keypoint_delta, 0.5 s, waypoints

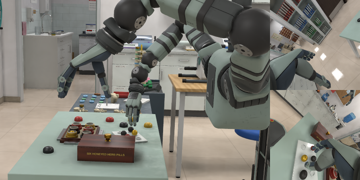R 13 415 1487, 1 100 0, -29 0 -96, 42, tips 12 12 105, 20 67 106, 5 66 105, -8 34 55. L -105 173 844, 0 100 0, 100 0 -4, 81, tips 13 10 103, 18 -89 104, 3 -89 105, -11 -90 102. Base. Camera 482, 1 19 98, 100 -3 0

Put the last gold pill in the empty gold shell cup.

R499534499497501492503501510t500505500i500493500m500494500r500500500 L500500500500500500500499500 B500500500
